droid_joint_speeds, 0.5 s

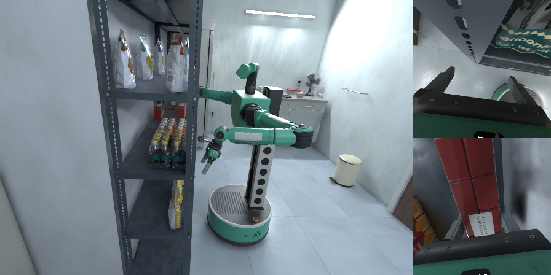R joints 92 35 -84 42 85 -96 -84, 783 -436 999, 0 0 -100, 100 1 0, 65. L joints 79 110 -85 129 -99 62 -158, 398 530 949, 39 0 -92, -1 -100 -1, 110. Torso joints 599. Base. Camera 475 1499 1518, -8 -92 -38, -100 6 6

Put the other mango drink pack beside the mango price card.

[0.01, 0.06, -0.01, 0.20, 0.03, -0.02, 0.14, 0.50, 0.01, 0.00, -0.02, 0.00, -0.01, 0.00, 0.00, 0.00, 0.002, 0.000, 0.000, 0.000]
